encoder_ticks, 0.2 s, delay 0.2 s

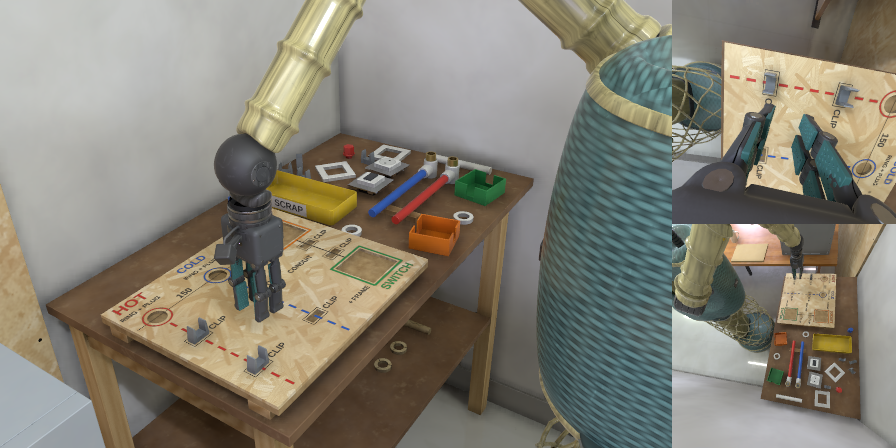R joints 134 -7 45 107 -43 -41 -8, 580 188 126, 1 1 -100, 99 -16 0, 34. Torso joints 614. Base. Camera 10 809 739, 48 -72 -50, -84 -54 -3
3571,1967,2562,3270,1557,1585,1962,34,614,0,0,2048

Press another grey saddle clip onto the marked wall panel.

3578,2034,2486,3280,1570,1586,2004,34,615,0,0,2048
